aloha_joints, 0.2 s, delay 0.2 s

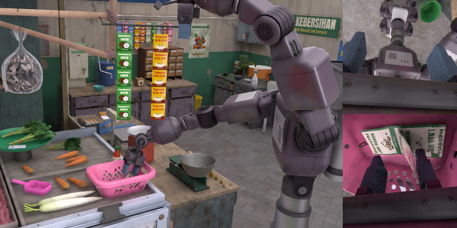R joints 65 30 -77 33 -78 48 -121, 780 -247 895, 29 25 -92, -73 -56 -39, 46. L joints 153 38 -128 58 -22 105 -146, 526 68 1617, 0 0 -100, 0 -100 0, 94. Torso joints 319. Camera 455 1396 1727, 7 -95 -30, -99 -9 5
[2.669, 0.656, -2.225, 1.005, -0.387, 1.835, -2.540, 1.00, 1.139, 0.531, -1.353, 0.577, -1.364, 0.835, -2.109, 0.49, 0.319]

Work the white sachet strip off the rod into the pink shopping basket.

[2.669, 0.656, -2.225, 1.005, -0.388, 1.835, -2.539, 1.00, 1.183, 0.671, -1.383, 0.810, -1.402, 0.857, -1.971, 0.64, 0.319]
